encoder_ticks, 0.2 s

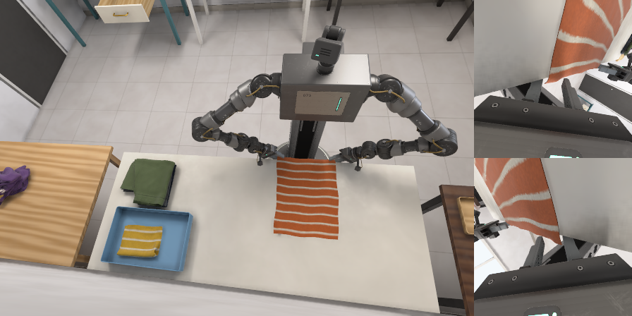R joints 45 58 -122 125 0 -14 -67, 191 -166 807, -2 72 -70, 1 -70 -72, 36. L joints 39 56 -117 126 1 -19 -68, 185 144 804, 1 -72 -69, 2 -69 72, 37. Torso joints 819. Base. Camera 879 -155 2270, -41 -16 -90, -13 98 -12
2560,2705,657,3469,2046,1885,1285,36,2493,2682,711,3476,2060,1834,1279,37,819,0,0,2048

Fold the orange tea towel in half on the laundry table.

2562,2704,658,3467,2044,1887,1288,36,2496,2681,713,3475,2057,1833,1282,37,819,0,0,2048
